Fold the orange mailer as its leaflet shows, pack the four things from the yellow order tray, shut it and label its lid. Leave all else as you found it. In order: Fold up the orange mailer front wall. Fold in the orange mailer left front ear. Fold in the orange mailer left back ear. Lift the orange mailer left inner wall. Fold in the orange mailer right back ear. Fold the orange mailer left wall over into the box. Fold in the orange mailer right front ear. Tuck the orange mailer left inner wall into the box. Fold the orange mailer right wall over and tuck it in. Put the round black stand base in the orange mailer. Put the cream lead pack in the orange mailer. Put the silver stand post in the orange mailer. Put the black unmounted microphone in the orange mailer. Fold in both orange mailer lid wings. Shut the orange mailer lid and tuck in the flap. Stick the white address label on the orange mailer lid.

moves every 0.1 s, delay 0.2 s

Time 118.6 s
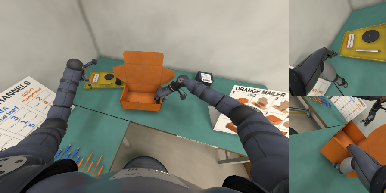C552 R526642352493600503400493494003t516538623i521557625m504555625r488553622l472555609e598584291 L393620380500600499570499429096t515512623i521397625m504394625r487394621l473399604e401601288 E505552

hold
hold
hold
R500499499
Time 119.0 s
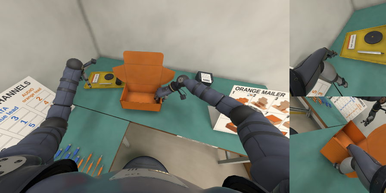C552 R526642352493600503400493494003t516538623i521557625m504555625r488553622l472555609e598584292 L393620380500600500570500429096t515512623i521397625m504394625r487394621l473399604e400601288 E505552

R500498497
R500498497
R500499498t502531485
hold
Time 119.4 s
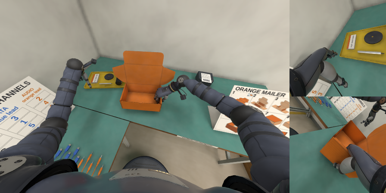C552 R526642351493600503400493494003t516538623i521557625m504555625r488553622l472555609e598584291 L393620380500600500570500429096t515512623i521397625m504394625r487394621l473399604e400601288 E505552

hold
hold
Re497507498
Re494517494
Re491522492
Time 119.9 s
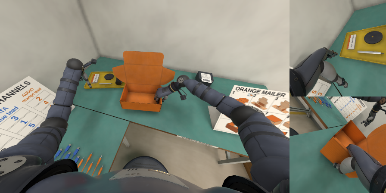C552 R526642351493600503400493494003t516538623i521557625m504555625r488553622l472555609e598586291 L393620380500600500570500429096t515512623i521397625m504394625r487394621l473399604e401601288 E505552

Re488523492
Re486523492
Re485523492
Re483522492
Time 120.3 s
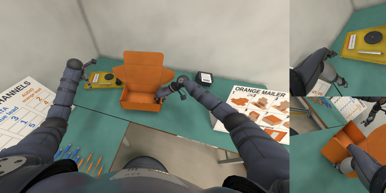C552 R526642351493600503400493494003t516538623i521557625m504555625r488553622l472555609e593595287 L393620380500600500570500429096t515512623i521397625m504394625r487394621l473399604e401601288 E505552

Re481520493
Re480519493
Re478518494
Re478516495
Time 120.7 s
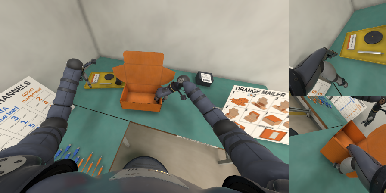C552 R526642351493600503400493494003t516538623i521557625m504555625r488553622l472555609e585604284 L393620380500600500570500429096t515512623i521397625m504394625r487394621l473399604e401601288 E505552

hold
hold
hold
hold
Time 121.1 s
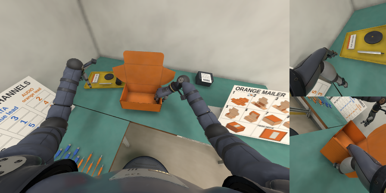C552 R526642351493600503400493494003t516538623i521557625m504555625r488553622l472555609e580608282 L393620380500600500570500429096t515512623i521397625m504394625r487394621l473399604e401601288 E505552

B504500499
B515500497
B530500494
Ri499481491m500494497r500494497 B542500490
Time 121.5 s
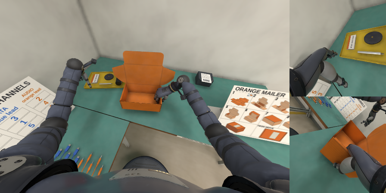C551 R526641352493600503400493494003t516538623i521557625m504555625r488553622l472555609e580608284 L393619381500600501570501429096t515512623i521397625m504394625r487394621l473399604e401601290 E505552

B551499488
B557499487
B558499488
B555499489
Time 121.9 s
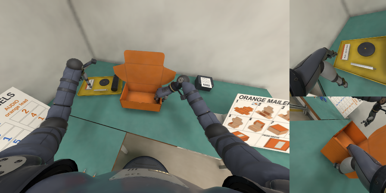C552 R526642351493600503400493494003t516538623i518557625m504555624r487552621l472555609e580608282 L393620380500600500570500429096t515512623i521397625m504394625r487394621l473399604e401601288 E505552

B547500491
Rt501530485r501497499 B536500494
B523500495
hold
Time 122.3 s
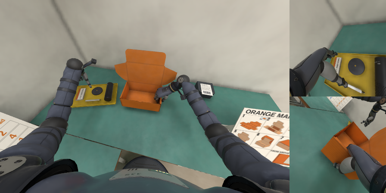C552 R526642351493600502400493494003t516538623i518557625m504555624r487552621l472555609e579608281 L393620380500600500570500429096t515512623i521397625m504394625r487394621l473399604e400601286 E505552

hold
hold
hold
hold
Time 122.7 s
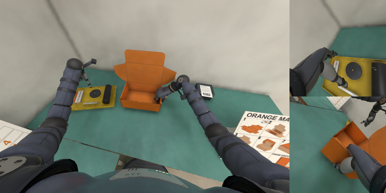C551 R526641352493600503400493494003t515538623i518557625m504555625r488552621l472555609e580608283 L393619381500600500570500429096t515512623i521397625m504394625r487394621l473399604e401601289 E505552

hold
hold
hold
hold
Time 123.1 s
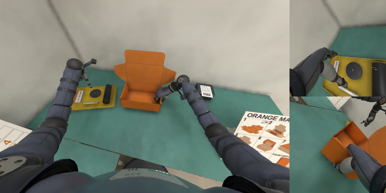C552 R526642351493600503400493494003t515538623i518557625m504555625r488552621l472555609e580608282 L393620380500600500570500429096t515512623i521397625m504394625r487394621l473399604e400601288 E505552

hold
R505506501500499500500 L504517502
R509511502500497500500 L508534504500501500500
R510513502500496500500 L510541504
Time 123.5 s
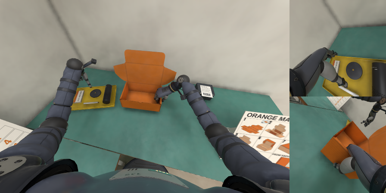C552 R527643351493600503400494493003t515538623i518557625m504555625r488552621l472555609e580608282 L394622381500600500570500429096t515512623i521397625m504394625r487394621l473399604e401602287 E505552

R509513502500497499500 L507541503500501500500
R506512501t501530485i501480490m501495498 L504541502
R502509500t500523490i501484493m500496499r500497499 L502540500t500499500i500499499m500501500r500501500l499498499
R500504499t499508497i499495498m500499499r500499499 L501532499
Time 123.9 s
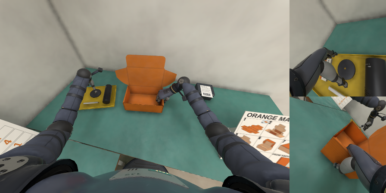C552 R531649352495600502401495489003t516538623i521557625m504555625r488552622l472555609e580608283 L397641382500600500569500428096t515512623i521397625m504394625r487394621l473399604e405607285 E505552

R500499499t499500500i495501500m500501500r500501500l500501500 L500523499
R500498500t500498500i498502500m500502500r500502500l500503500 L500511500
Rt500498500i499503500m500503500r500503500l500504500
Rt500497500i499504500m500504500r500504500l500505500 Lm501500500
